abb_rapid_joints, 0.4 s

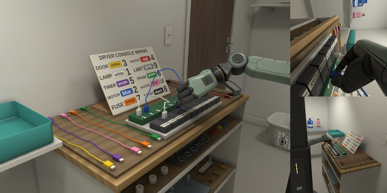R joints 74 -3 99 42 -48 -109, 327 -501 943, 10 -76 -64, 99 7 8, 2, tips 20 42 148, 21 72 149, 8 54 76, -14 52 68. Torso joints 786. Base. Camera 1087 -28 1267, -72 -62 -32, -65 76 0
MoveAbsJ [73.9,-2.6,99.5,42.2,-48.0,-108.6], vmax, fine, tool0;
g_MoveTo 2.2;
Set_thumb [20.3,41.5,148.3];
Set_index [21.3,71.8,149.3];
Set_middle [8.3,53.9,75.9];
Set_ring [-13.6,51.7,67.6];
Set_torso [786.0];
Set_base [0.0,0.0,0.0];

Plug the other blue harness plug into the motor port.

MoveAbsJ [73.8,-3.0,98.0,43.9,-45.2,-109.0], vmax, fine, tool0;
g_MoveTo 0.0;
Set_thumb [23.5,73.1,134.3];
Set_index [27.1,42.4,135.6];
Set_middle [8.3,53.1,76.6];
Set_ring [-13.6,51.2,67.8];
